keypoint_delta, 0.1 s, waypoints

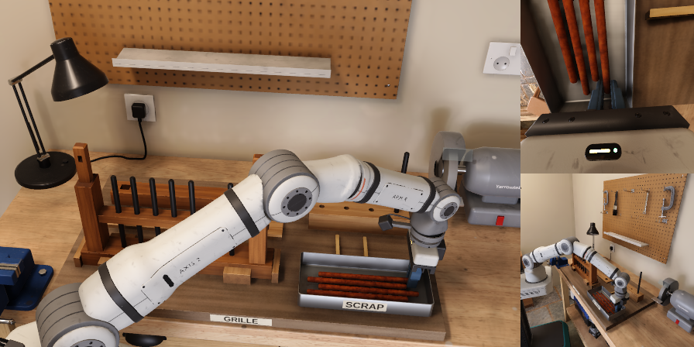R 343 954 942, -6 100 1, 10 0 100, 11. Camera 1001, 1 58 81, 100 -1 0

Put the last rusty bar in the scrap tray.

R500500500499500490501499510
